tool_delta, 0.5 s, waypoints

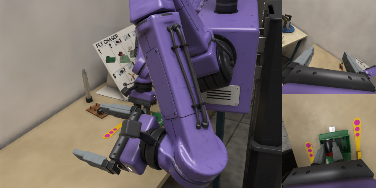R -47 604 889, -13 97 -21, -84 0 55, 25. L -114 322 449, -85 7 52, 45 -43 78, 94. Base. Camera 670, -4 48 88, 100 8 0

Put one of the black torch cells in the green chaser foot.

R498500511500500500475 L500500500
